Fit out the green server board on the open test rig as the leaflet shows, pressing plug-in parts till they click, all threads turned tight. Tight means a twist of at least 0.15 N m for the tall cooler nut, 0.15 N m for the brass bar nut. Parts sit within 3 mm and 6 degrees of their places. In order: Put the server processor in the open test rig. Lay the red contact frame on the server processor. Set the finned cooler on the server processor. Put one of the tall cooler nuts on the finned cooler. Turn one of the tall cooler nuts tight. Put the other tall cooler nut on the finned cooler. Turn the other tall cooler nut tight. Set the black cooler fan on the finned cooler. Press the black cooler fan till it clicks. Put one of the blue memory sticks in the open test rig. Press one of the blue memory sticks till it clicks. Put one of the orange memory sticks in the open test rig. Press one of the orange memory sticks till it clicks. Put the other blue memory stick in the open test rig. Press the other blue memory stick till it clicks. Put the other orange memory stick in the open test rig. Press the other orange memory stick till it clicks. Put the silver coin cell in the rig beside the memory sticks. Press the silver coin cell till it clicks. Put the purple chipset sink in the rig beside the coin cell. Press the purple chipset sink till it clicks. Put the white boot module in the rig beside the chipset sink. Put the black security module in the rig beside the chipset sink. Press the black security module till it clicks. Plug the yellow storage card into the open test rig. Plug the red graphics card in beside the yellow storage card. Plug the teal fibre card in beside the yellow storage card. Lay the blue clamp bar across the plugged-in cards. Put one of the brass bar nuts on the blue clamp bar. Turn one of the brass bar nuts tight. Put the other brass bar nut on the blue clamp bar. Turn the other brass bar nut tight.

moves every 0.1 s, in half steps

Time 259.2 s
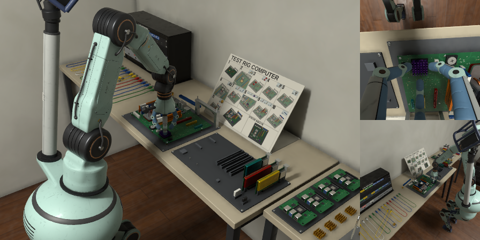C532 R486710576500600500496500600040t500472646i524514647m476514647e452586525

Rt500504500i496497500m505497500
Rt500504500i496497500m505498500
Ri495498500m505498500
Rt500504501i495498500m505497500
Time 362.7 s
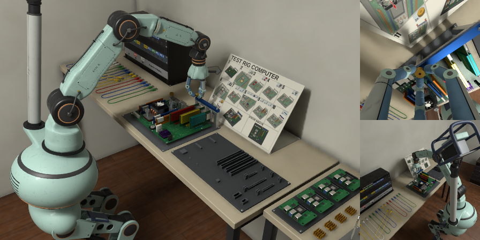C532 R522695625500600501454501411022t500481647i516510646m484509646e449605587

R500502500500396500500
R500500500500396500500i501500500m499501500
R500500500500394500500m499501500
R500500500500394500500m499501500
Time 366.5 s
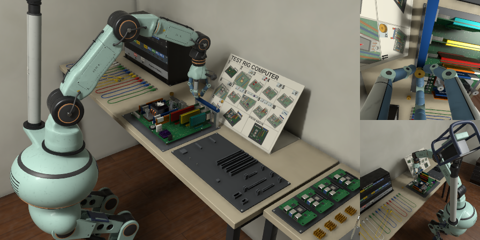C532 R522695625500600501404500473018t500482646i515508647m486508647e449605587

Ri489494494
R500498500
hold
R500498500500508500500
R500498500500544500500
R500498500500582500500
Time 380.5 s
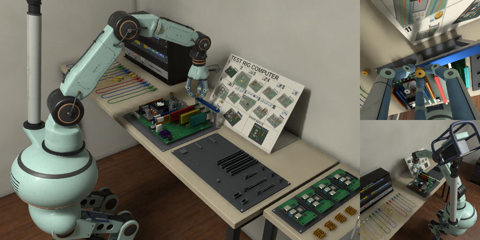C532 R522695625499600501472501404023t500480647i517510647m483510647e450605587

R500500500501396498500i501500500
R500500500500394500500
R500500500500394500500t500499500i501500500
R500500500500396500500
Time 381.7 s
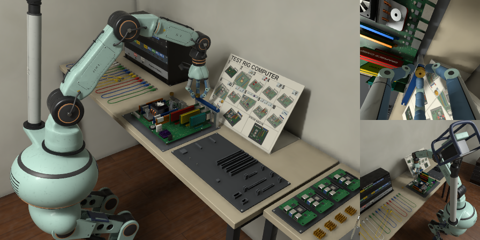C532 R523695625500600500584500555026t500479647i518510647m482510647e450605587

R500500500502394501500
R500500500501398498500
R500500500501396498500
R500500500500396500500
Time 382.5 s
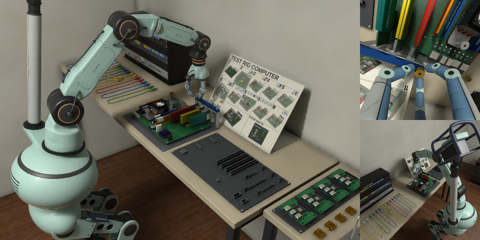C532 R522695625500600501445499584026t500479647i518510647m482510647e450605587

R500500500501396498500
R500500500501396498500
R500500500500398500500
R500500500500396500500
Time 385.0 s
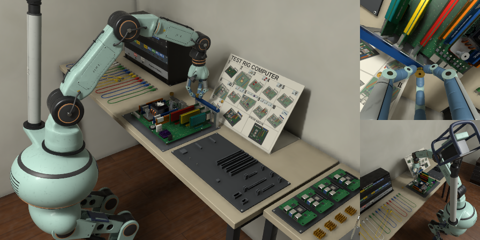C532 R523695625500600501441499580016t500484646i514508646m486509646e450605587

R500500500500604500500
R500500500500606500500
R500498500500604500500
R500500500500604500500
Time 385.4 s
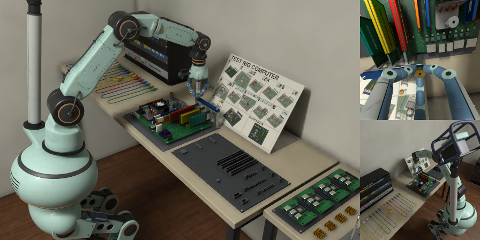C532 R523695625500600500514500599016t500484646i514508646m486509646e450605587

R500500500500606500500i489494494m510492494
R500498500500604500500
R500498500500606500500
R500500500502606501500
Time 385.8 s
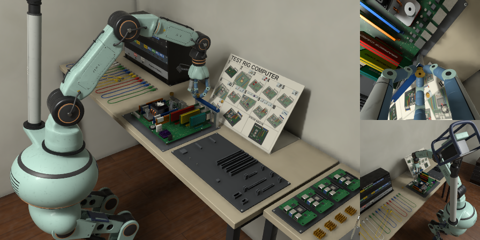C532 R523695625500600500574500567017t500484646i514508646m486508646e450605587

R500500500502604501500
R500498500500604500500
R500498500500604500500
R500498500500604500500
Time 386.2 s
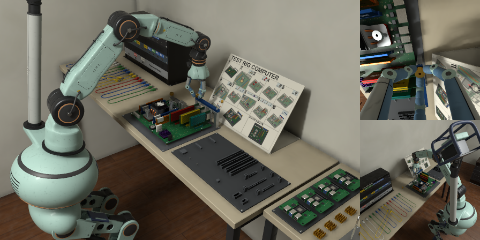C532 R523695625500600501599500487017t500484646i514508646m486508646e450605587

R500500500500606500500
R500500500500604500500
R500498500500604500500
R500498500500606500500
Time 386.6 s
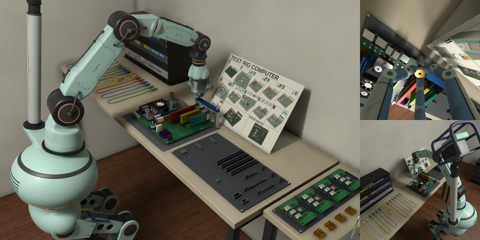C532 R523695625500600500568500427017t500484646i514508646m486508646e450605587

R500498500500606500500
R500498500500606500500
R500500500500606500500
R500498500500606500500
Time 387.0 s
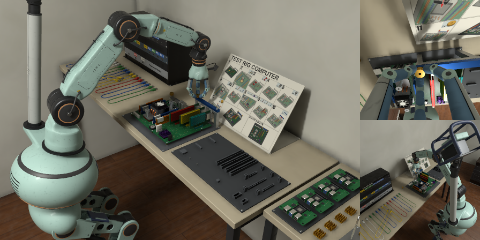C532 R523695625500600500487500401017t500484646i514508646m486508646e450605587

R500498500500606500500i488495494m510492494
R500498500500604500500
R500498500500596500500
R500498500500560500500
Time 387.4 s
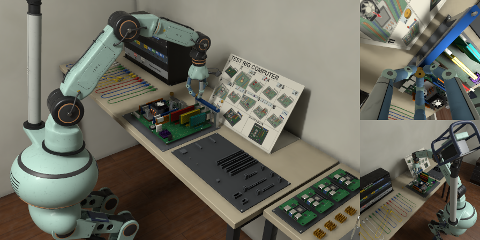C532 R523695625500600501425500434017t500484646i514508646m486508646e450605587

R500498500500522500500
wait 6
Ri489493494
R500496500
hold
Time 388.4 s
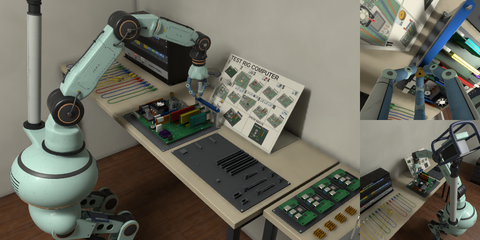C532 R523695625500600501422500437017t500483647i514508646m485508647e450605587

hold
Rt500505498i495497497m506496497
R500498500t500499500i499500500m501500500
Rt500498500i502501500m498501500
Rt500496500i503502500m497502500
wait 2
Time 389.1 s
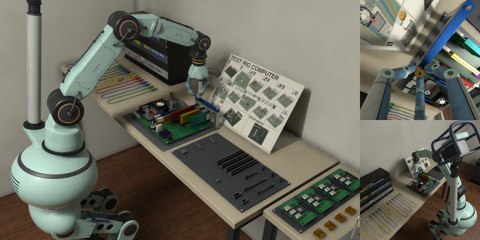C532 R523694625500600501422500437024t500480647i517510647m483510647e450605587

hold
Ri501500500
R500500500500476500500
R500500500500436500500
R500500500500406500500
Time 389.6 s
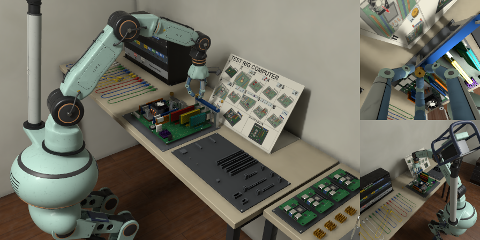C532 R523694625500600501445500416025t500479647i518510647m482510647e450605587

R500500500500396500500
R500500500500396500500
R500500500500396500500
R500500500500396500500
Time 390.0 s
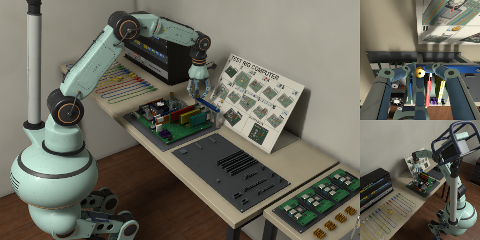C532 R523695625500600500520500402025t500479647i518510647m482510647e450605587

R500500500502396501500
R500500500502396501500
R500500500501396498500
R500500500501394498500
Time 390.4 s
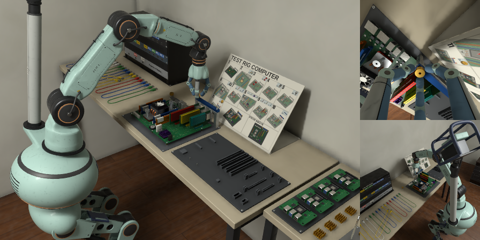C532 R523695625500600501578501437025t500479647i518510647m482510647e449605587

R500500500500396500500
R500500500500396500500
R500500500500396500500
R500500500500396500500
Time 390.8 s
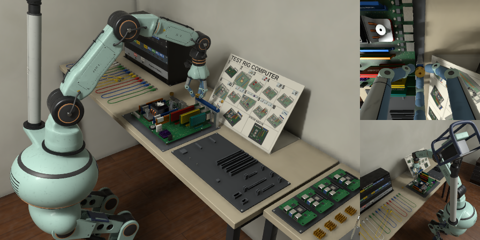C532 R523694625500600501600500509025t500479647i518510647m482510647e450605587

R500500500500394500500
R500500500500394500500
R500500500501396498500
R500500500501396498500
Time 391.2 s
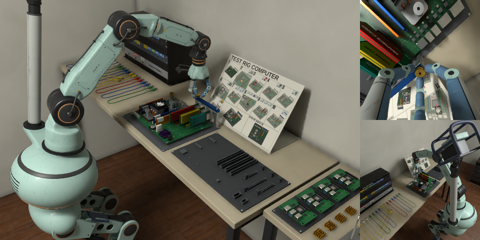C532 R523695625500600501556499583025t500479647i518510647m482510647e450605587

R500500500500396500500
R500500500498394499500
R500500500500396500500
R500500500500394500500
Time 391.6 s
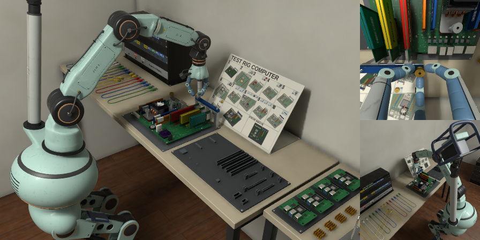C532 R523694625500600501490499600025t500479647i518510647m482510647e450605587

R500500500500396500500
R500500500501394498500
R500500500501394498500
R500500500500396500500
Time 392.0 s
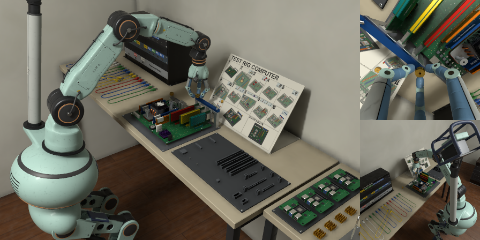C532 R523694625500600501418499557025t500479647i518510647m482510647e449605587

R500500500500394500500
R500500500500396500500
R500500500501396498500
R500500500501418498500
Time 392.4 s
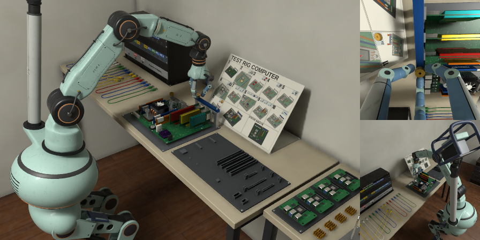C532 R523695625500600501401500484025t500479647i518510647m482510647e450605587

R500500500500458500500
hold
hold
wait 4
R500502500
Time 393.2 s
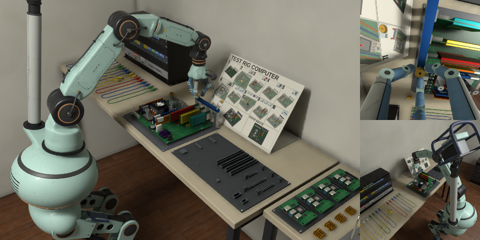C532 R523695625500600501403500474025t500479647i518510647m482510647e450605587

hold
hold
hold
Rt500505500i496498500m505497500
hold
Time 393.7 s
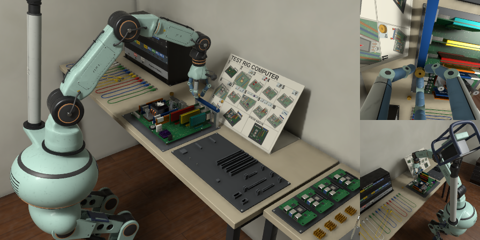C532 R523695625500600501403500474022t500481647i516510647m484509647e450605587

Rt500505500i496498500m505497500
R500500500500508500500t500500499m501500500
R500500500500546500500t500504498i496497498m505497497
R500500500500584500500t500507496i492495495m509494494
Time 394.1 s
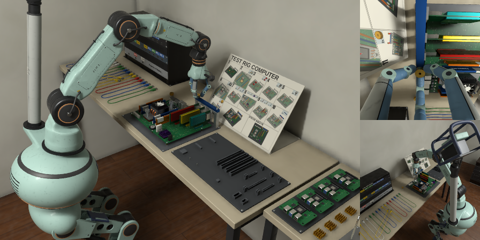C532 R523695625500600501400500497018t500483646i515508647m486509647e450605587

R500500500500602500500t500510496i488494494m512492493
R500500500500606500500m511492494
R500498500500608500500
R500498500499608502500m510492494
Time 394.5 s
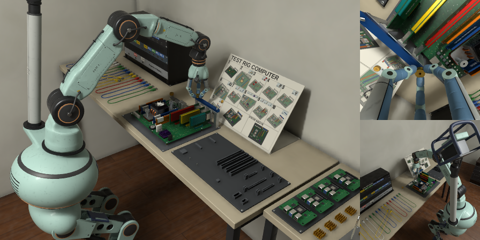C532 R523695625500600501428500569017t500484646i515508646m487509647e449605587

R500498500499606502500i489495494
R500498500500606500500
R500498500500608500500
R500498500500608500500
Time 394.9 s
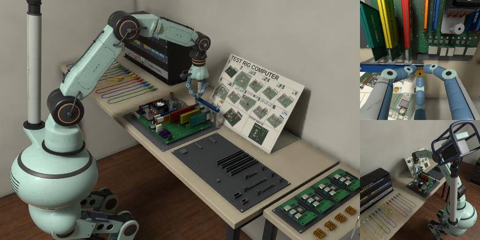C532 R523695625500600501498499600017t500484646i514507646m487509646e450605587

R500498500500610500500
R500498500500608500500
R500498500502606501500t500507497i490498496m508492495
R500498500502598501500t500506497i491498496m507492496
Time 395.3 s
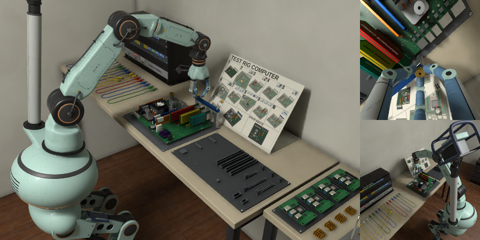C532 R523695625500600501563499578017t500484646i514507646m487509646e450605587

R500498500500564500500t500507497i490498496
Ri491498496
R500498500500504500500t500506498i492498497m507493496
Rt500507497i492498496
Rt500510496i488495494m511490493
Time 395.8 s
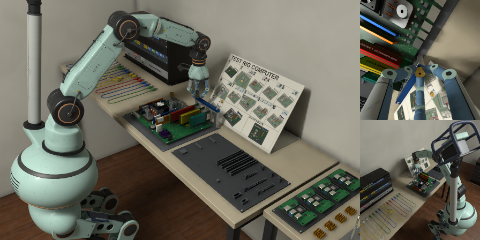C532 R523695625500600501582500557017t500483647i514508646m486508647e450605587

Rt500518491i478490487m521485486
Rt500526485i469484477m530480476
Rt500525484i469484476m530480475
R498498499500502500500t500525484
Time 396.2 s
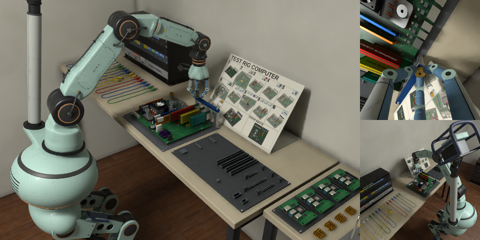C532 R523695625500600501582500557015t500485646i513507646m487508646e450605587

R498498499500508500500
R500498500500514500500t500524485
R500498500500518500500
R500498500500520500500
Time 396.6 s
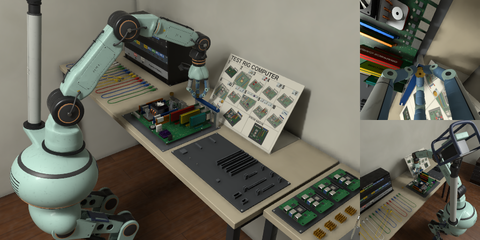C532 R523695625500600501588500548015t500485646i513508646m487508646e450605587

R500498500500520500500
R500498500500518500500
R500498500500518500500
R500498500500520500500
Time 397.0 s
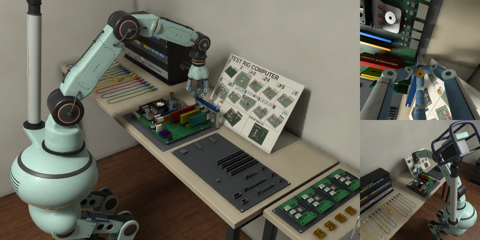C532 R523695625500600500594500535015t500485646i514507646m487508646e449605587

R500498500500520500500
R500498500502518501500
R500498500502518501500i469485476m528479475
R500498500500520500500
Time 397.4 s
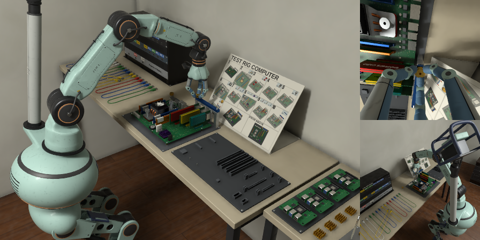C532 R523695625500600501598500522015t500485646i514507646m487508646e450605587

R500498500500520500500
R500498500500518500500
R500498500500518500500
R500498500500520500500
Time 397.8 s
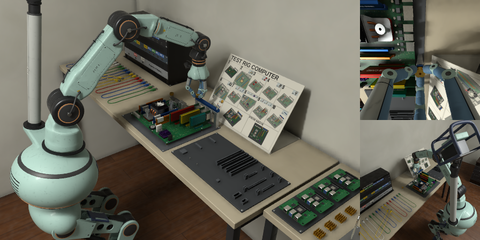C532 R523695625500600501600500508015t500485646i514507646m488508646e450605587

R500498500500520500500
R500498500500520500500i468486476m528478476
R499498502500518500500
R499498502500518500500
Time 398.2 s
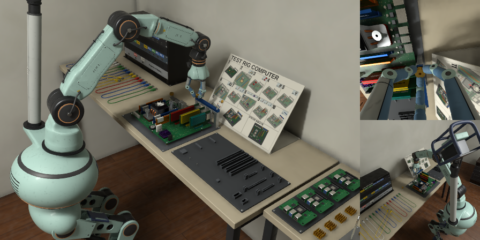C532 R523695625500600501600500494015t500485646i514507646m488508646e450605587

R500498500500520500500
R500498500500520500500
R500498500500518500500
R500498500500520500500i468487476m527477476
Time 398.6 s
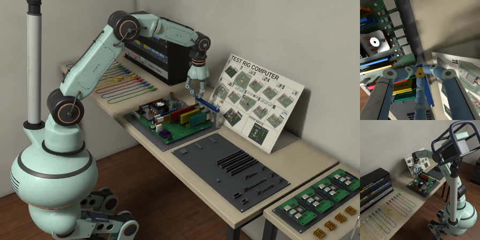C532 R523695625500600501598500481015t500485646i514507646m488509646e450605587

R500498500500520500500
R499498502500518500500
R500498500500514500500
R500498500500510500500
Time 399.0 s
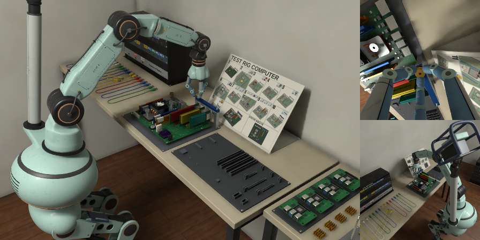C532 R523695625500600501595500470015t500485646i514507646m488509646e450605587

R500498500500508500500i467488476m526476476
R500498500500508500500
R500498500500508500500
R500498500500508500500
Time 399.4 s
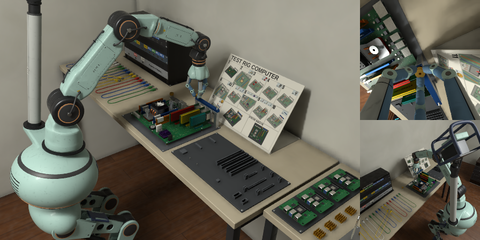C532 R523695625500600501594500465015t500485646i514507646m488508646e450605587

R500498500500506500500
R500498500500506500500
R500498500500508500500i466489476m526475476
R500498500500508500500
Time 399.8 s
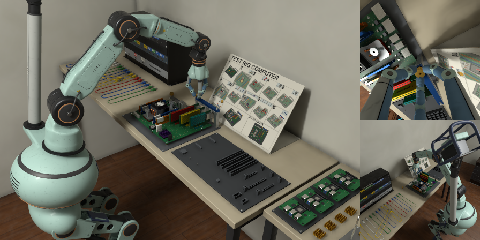C532 R523695625500600501592500461015t500485646i514507646m488508646e450605587

R500498500500508500500
R500498500500508500500
R500498500500508500500
R500498500500508500500
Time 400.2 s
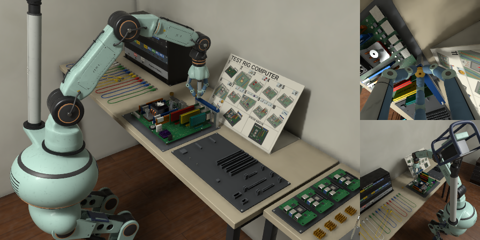C532 R523695625500600501590500457015t500485646i514507646m488508646e450605587

R500498500500508500500
R500498500500508500500
R500498500500508500500
R500498500500508500500t501524485i466490475m525474476
